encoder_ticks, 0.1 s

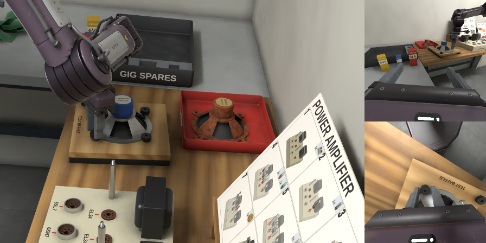R joints 10 40 -38 98 -77 -52 128, 344 -204 60, 0 0 -100, 24 97 0, 30. L joints 12 68 -62 66 8 73 -139, 408 350 162, 38 -91 -15, -93 -37 -8, 110. Torso joints 903. Base. Camera -425 -1094 840, 66 53 -53, 67 -73 10
2166,2499,1614,3165,1168,1458,3506,30,2183,2818,1337,2804,2141,2876,463,110,903,0,0,2048

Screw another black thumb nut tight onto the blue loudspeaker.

2205,2531,1554,3173,1190,1496,3218,30,2183,2818,1338,2804,2141,2876,463,110,903,0,0,2048
